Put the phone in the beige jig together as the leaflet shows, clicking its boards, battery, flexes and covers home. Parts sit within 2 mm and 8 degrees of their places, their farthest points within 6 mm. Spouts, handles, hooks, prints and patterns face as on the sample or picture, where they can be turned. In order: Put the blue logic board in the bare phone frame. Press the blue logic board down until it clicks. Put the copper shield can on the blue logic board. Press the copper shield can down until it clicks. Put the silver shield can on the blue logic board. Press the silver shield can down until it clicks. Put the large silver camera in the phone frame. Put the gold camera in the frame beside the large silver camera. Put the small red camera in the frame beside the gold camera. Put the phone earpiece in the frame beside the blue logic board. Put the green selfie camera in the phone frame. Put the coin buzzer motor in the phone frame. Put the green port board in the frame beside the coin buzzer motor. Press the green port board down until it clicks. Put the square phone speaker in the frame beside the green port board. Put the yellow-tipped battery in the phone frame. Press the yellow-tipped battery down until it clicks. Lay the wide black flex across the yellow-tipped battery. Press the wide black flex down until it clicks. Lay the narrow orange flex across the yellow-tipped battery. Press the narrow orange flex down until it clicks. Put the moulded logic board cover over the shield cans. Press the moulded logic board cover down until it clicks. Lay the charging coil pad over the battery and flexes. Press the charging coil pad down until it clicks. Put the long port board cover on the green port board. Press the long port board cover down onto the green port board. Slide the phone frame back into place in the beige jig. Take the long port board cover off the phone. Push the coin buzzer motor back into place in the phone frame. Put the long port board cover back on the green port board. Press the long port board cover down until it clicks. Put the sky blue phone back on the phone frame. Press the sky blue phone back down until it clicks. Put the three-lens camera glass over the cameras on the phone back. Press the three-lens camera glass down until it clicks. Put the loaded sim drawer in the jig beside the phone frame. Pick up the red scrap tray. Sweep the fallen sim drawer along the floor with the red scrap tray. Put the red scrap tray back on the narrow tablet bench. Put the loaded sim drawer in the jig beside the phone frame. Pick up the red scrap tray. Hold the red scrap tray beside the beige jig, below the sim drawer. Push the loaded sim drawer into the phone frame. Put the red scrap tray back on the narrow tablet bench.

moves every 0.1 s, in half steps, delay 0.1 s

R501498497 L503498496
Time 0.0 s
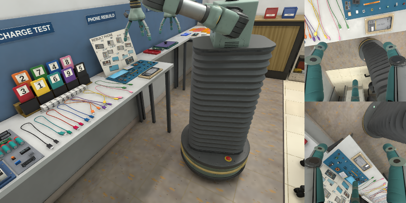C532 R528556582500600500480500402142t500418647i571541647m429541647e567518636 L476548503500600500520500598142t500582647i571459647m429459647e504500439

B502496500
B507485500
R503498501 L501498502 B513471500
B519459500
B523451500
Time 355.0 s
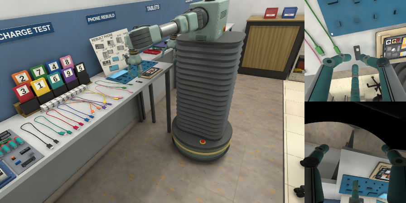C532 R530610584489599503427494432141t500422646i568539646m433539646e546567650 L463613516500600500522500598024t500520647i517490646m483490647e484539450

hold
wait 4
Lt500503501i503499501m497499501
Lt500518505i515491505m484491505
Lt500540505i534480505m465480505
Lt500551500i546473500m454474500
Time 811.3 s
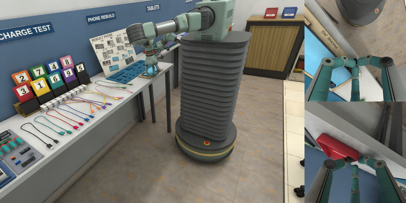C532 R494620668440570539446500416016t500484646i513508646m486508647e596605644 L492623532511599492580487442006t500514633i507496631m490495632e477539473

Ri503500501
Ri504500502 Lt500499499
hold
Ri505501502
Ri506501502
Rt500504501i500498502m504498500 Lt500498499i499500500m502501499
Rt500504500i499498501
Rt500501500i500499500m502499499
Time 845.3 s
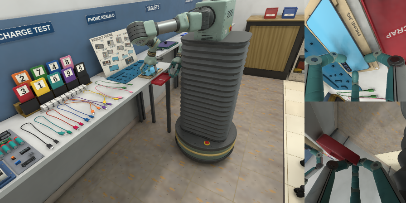C532 R525628536455563437586510449000t500490645i505504644m494503644e595616623 L482621540476596516580529448046t500532633i527484633m473484633e478536469

hold
Lt500497500
hold
hold
hold
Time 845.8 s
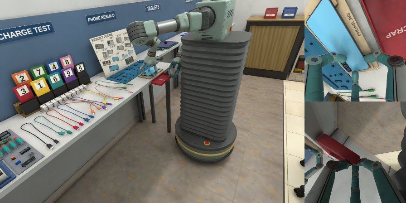C532 R525628536455563437586510449000t500490645i505504644m494503644e595616623 L482621540476596516580529448046t500532633i527484633m473484633e478536469

hold
Lt500497501
hold
L501498502
L502496499t500497501
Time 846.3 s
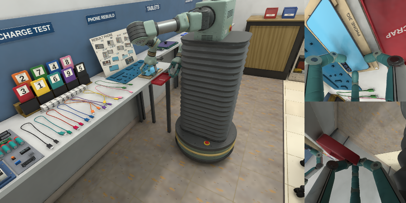C532 R525628536455563437586510449000t500490645i505504644m494503644e595616623 L482621540476596516580529448046t500531633i527484633m473484633e478536469

L507492496
L512490493
L519492489500500500500
L523496487499500498500t500501499
L523498487
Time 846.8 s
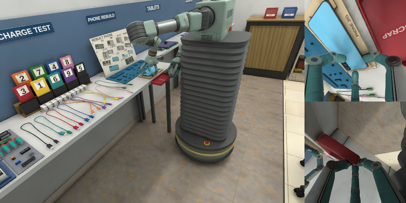C532 R525628536455563437586510449000t500490645i505504644m494503644e595616623 L483620539476596516580529448044t500529634i527484633m473484633e479536468

L523500487497500499500t500502499
L516506491e498502505
L511510496t500501499e498504508
L506508499e497500504
Le500504500
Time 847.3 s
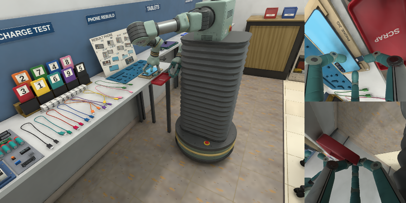C532 R525628536455563437586510449000t500490645i505504644m494503644e595616623 L487621536476596515580528448046t500531633i527484633m473484633e479537467

hold
hold
hold
hold
hold
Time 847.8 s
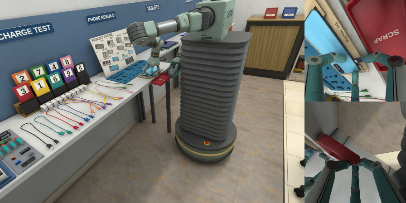C532 R525628536455563436586510449000t500490645i505504644m494503644e595616623 L488622536476596515580528448046t500531632i527484633m473484633e479537467

L501498502
L499498503
L497498504
hold
L497496504
hold
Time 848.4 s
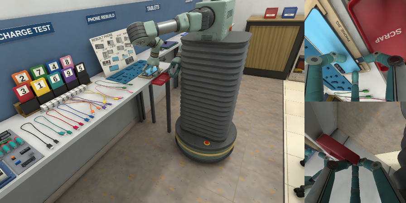C532 R525628536455563436586510449000t500490645i505504644m494503644e595616623 L487622536476596515580528448046t500531632i527484633m473484633e479537467

L497496504
L497496504
L496496505
L496496505
L497496506
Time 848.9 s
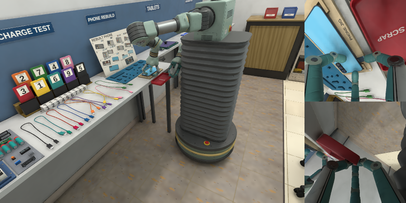C532 R525628536455563436586510449000t500490645i505504644m494503644e595616623 L485622537476596515581528448046t500531632i527484633m473484633e479537468

L498496505
L497498504
L496498505
L496498505
L496496505
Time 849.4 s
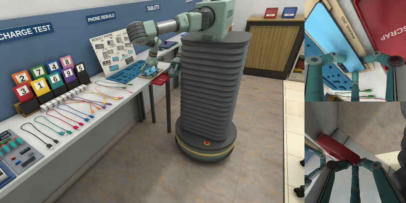C532 R525628536455563436586510449000t500490645i505504644m494503644e595616623 L484622538476596515581528448046t500531632i527484633m473484633e479537469

L496496505
L496496505
L497498504
L497498504
L497498504
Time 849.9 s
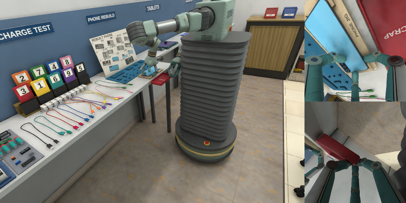C532 R525628536455563437586510449000t500490645i505504644m494503644e595616623 L483622539476596515580528448046t500531632i527484633m473484633e478536469

hold
L497496504
hold
L497496504
Lt500498500
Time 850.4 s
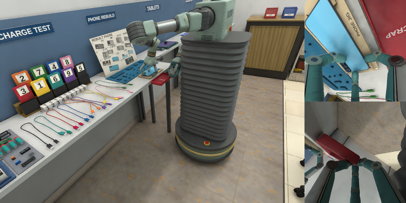C532 R525628536455563436586510449000t500490645i505504644m494503644e595616623 L482622540477596515581528448047t500533633i527484633m473484633e478536470

hold
L499498503t500497500
hold
Lt500496499
hold
Lt500496499
hold
Lt500495499
hold
L496498505
L494498506
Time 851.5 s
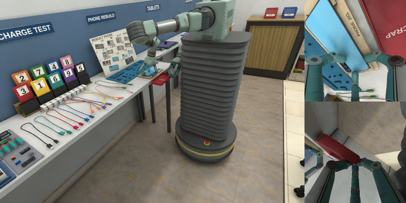C532 R525628536455563437586510449000t500490645i505504644m494503644e595616623 L482622540477596515581527448046t500532633i527484633m473484633e478536470

L492498507t500495498
L490498508
L490498508t500494498
L491498509
Lt500492498
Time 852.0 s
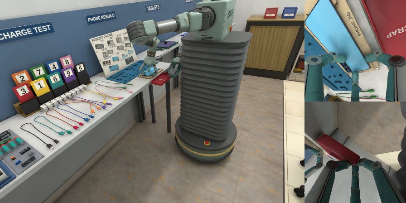C532 R525628536455563437586510449000t500490645i505504644m494503644e595616623 L482622540477596514581527448047t500533633i527484633m473484633e478536470

hold
L501498502500500500500t500491498
Lt500491499
Lt500491499
hold
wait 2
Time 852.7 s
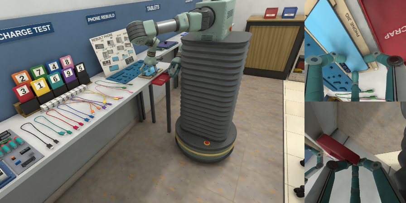C532 R525628536455563437586510449000t500490645i505504644m494503644e595616623 L482622539478597514581525448045t500530633i527484633m473484633e478536470

L499496503503500505500
L503496501507500508500
L508494498t500494499
L513490495502500504500t500495499
L515486494499500498500t500497499
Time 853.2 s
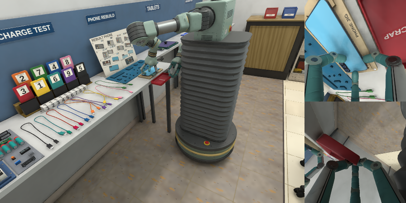C532 R525628536455563437586510449000t500490645i505504644m494503644e595616623 L483622539476596516580529448044t500528633i527484633m473484633e479537469

L517484493498500496500t500499499
L513488495498500496500t500504500
Lt500505500
hold
hold
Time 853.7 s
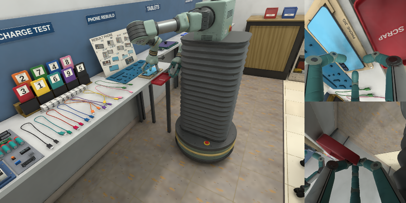C532 R525628536455563437586510449000t500490645i505504644m494503644e595616623 L485620538477596515581527448044t500529633i527484633m473484633e479536468

Lt500501500
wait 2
R513498511498490501500 L505480497
R523498526498480501500 L507464496
R538496545498476501500 L505448493496500497500
R548496558500480500500 L500444488494500494500
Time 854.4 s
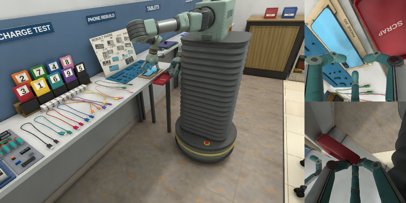C532 R528628539460562433589510456000t500490645i505504644m494503644e595614627 L486616537477596515581527448046t500531633i527484633m473484633e479534467

R556496569500484500500e541468583 L492444482492500489500
R560492576498486501500e555466584 L487446475491500487500
R559480582496490502500 L483448473490500485500
R552468583496494502500 L481448474489500483500
R545452582496496500500 L481448474488500482500
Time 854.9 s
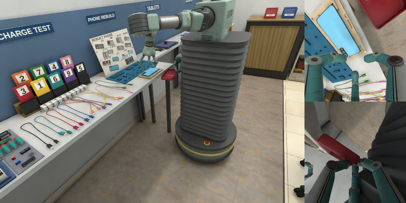C532 R541626556467561428594510466000t500490645i505504644m494503644e605606646 L483604532487599508583515446046t500531633i527484633m473484633e482526461

R534444579496498500500 L481448474489500483500
R512448580496504502500 L483452477490500485500
R488460582496510502500 L487460480492500489500
R465470585496518502500e530460538 L493476488493500492500
R450476587496526502500
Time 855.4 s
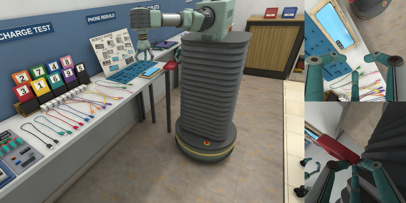C532 R544616575465559428592509463000t500490645i505504644m494503644e615592664 L479593526499600500584501446046t500531633i527484633m473484633e485521458

R450484580496530502500 L502496499
R457488571498530501500
R467492564500530500500
R468492558501532502500
R471494555501534502500
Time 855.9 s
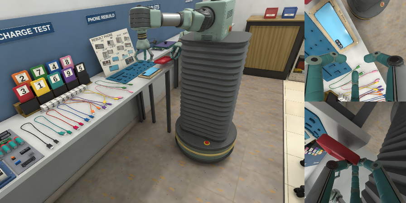C532 R533613591450558435583509445000t500490645i505504644m494503644e620587668 L479593526500600499584499446046t500531633i527484633m473484633e485520458

R472494552501534502500 L503498501
R472494549500534500500
R472494549498534501500
R474496548498536501500
R474496548501536502500
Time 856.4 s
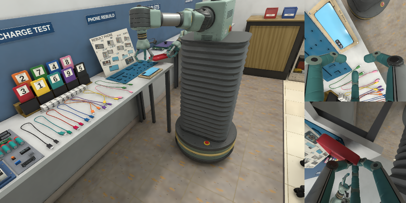C532 R525612606433558453562509422000t500490645i505504644m494503644e624587668 L479593526500600499584500446046t500531633i527484633m473484633e485520458

R476496547501534502500
R475496546501534502500
R475496546500534500500e495526478
R475496546500534500500
R477496545500532500500
